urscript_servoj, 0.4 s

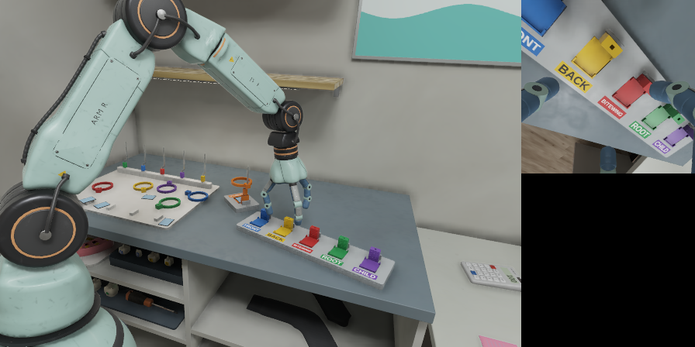R joints 36 20 100 -2 46 57, 386 -324 99, 2 -16 -99, -1 -99 16, 95, tips 0 -60 147, 46 26 147, -46 26 147. Torso joints 236. Base. Camera -365 -470 487, 89 28 -35, 31 -95 4
servoj([0.6293, 0.3504, 1.7534, -0.0344, 0.7950, 0.9897])
rq_move(85)
set_thumb([0.000, -0.060, 0.147])
set_index([0.046, 0.026, 0.147])
set_middle([-0.046, 0.026, 0.147])
set_torso([0.236])
set_base([0.000, 0.000, 0.0000])

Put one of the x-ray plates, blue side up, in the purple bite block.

servoj([0.4577, 0.2430, 1.9365, -0.0618, 0.7477, 0.9931])
rq_move(143)
set_thumb([0.000, -0.046, 0.147])
set_index([0.030, 0.017, 0.135])
set_middle([-0.030, 0.017, 0.135])
